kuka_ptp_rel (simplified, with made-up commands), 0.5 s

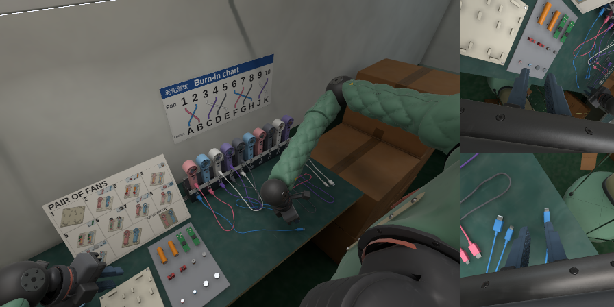R joints 77 26 -116 128 -102 96 39, 405 -77 77, -17 -44 -88, -93 37 0, 22. L joints 108 104 -118 126 -75 65 -147, 486 513 255, 14 -48 -87, 24 -83 50, 24. Torso joints 796. Base. Camera 122 372 842, 64 -40 -66, -57 -82 -5

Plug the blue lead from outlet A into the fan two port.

R: PTP_REL {A1 -2.53, A2 1.38, A3 -0.63, A4 -0.16, A5 -1.21, A6 -1.76, A7 5.06}
L: PTP_REL {A1 -0.01, A2 -0.03, A3 -0.05, A4 -0.14, A5 0.08, A6 -0.03, A7 -0.13}
